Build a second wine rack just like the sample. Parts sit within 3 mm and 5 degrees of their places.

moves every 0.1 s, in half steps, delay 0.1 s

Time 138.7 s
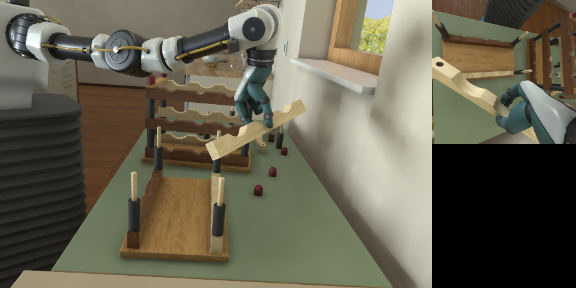C519 R525551440547584471443554562019t515529624i523563626m507563625r490538558l479540552e448517459

B514541430
B512537437
B511533444
B509527454
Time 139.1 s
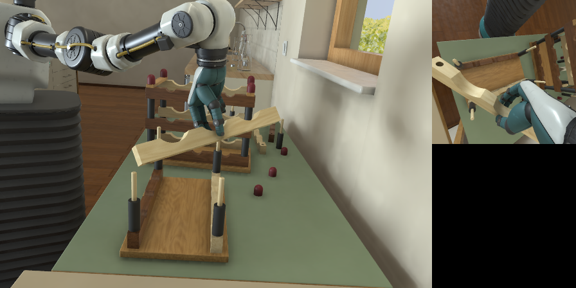C519 R498551422539584462457554573019t515529624i523563626m507563625r490538558l479540552e426517456

B507521464
B504515474
B502509485
hold
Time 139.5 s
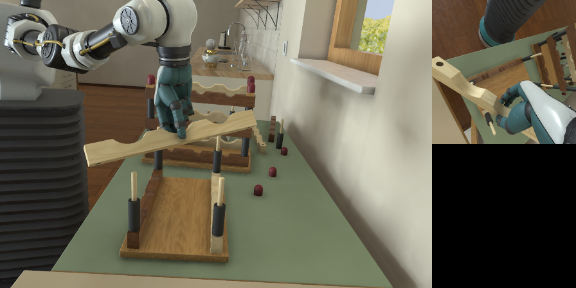C519 R482551414535584457466554577019t515529624i523563626m507563625r490538558l479540552e414517456

hold
hold
hold
hold
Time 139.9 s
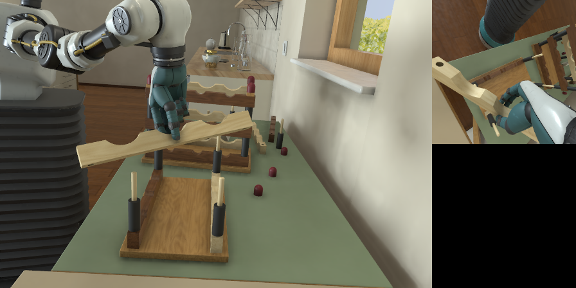C519 R481551413534584457467553578019t515529624i523563626m507563625r490538558l479540552e413517457

hold
hold
hold
R496496509503506498500
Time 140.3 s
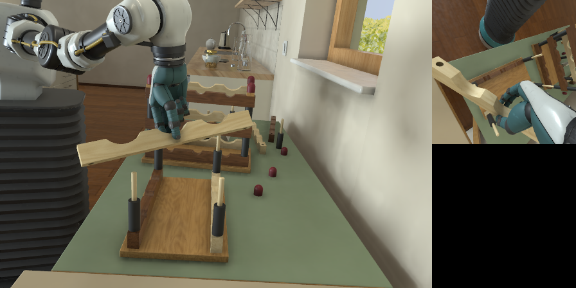C519 R481551414534584457466554578019t515529624i523563626m507563625r490538558l479540552e413517457

R499498517507514496500
R503498524511524496500
R507498528515532494500
R509496532518536492500
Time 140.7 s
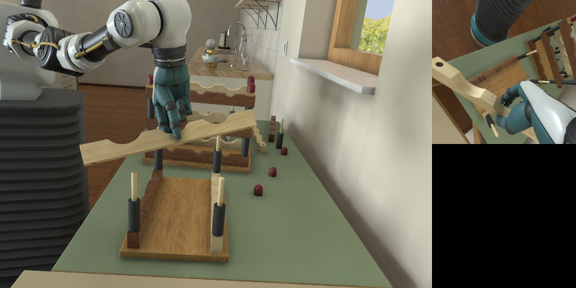C519 R482552416531585458476550583019t515529624i523563626m507563625r490538558l479540552e413518456

R511496531518536492500
R512496528518536492500
R513496530519536493500
R515496529519536493500
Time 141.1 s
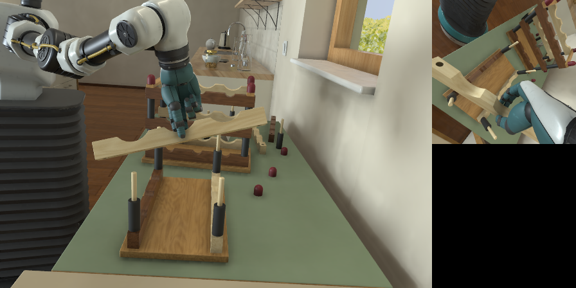C519 R485552422526589462500540592019t515529624i523563626m507563625r490538558l479540552e413519457

R516494528518536494500
R517494525518538494500
R517494525516538495500
R518496522516538495500
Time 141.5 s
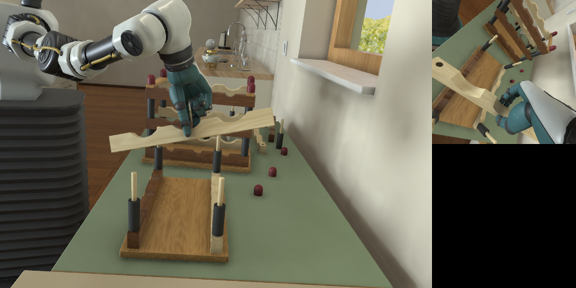C519 R489552427520592467525528593019t515529624i523563626m507563625r490538558l479540552e413521457

R518494522516538495500
R518494522516538495500
R518494522517538497500
R519496521515538498500
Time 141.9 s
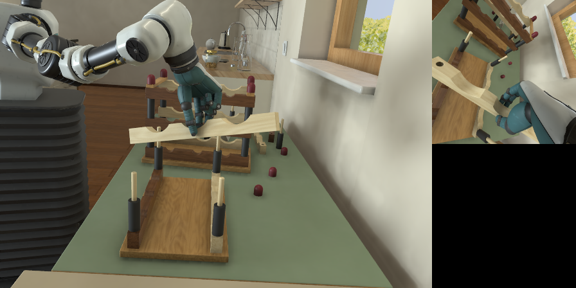C519 R493552430515595472548517586019t515529624i523563626m507563625r490538558l479540552e413523457

R519496521515538498500
R519496521512540497500
R518496519512540497500
R518496519513540499500
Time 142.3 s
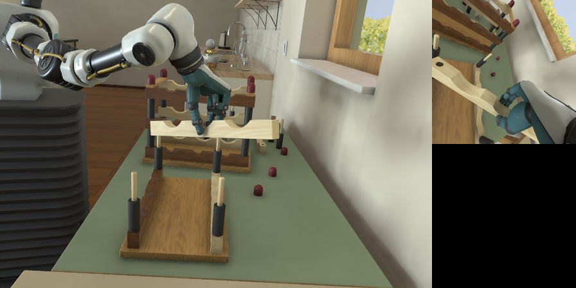C519 R497552434509597479569509572019t515529624i523563626m507563625r490538558l479540552e413526457

R517498518513538499500
R516498519513538499500
R516500519512540500500
R514500520512540500500
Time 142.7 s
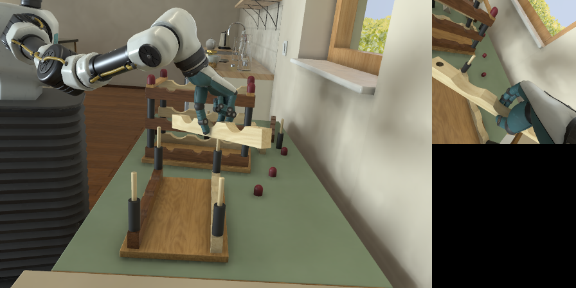C519 R501553438505599486586503552019t515529624i523563626m507563625r490538558l479540552e412528457

R512500521512540500500
R511502519512540500500
R511502519512540500500
R508504518510538501500
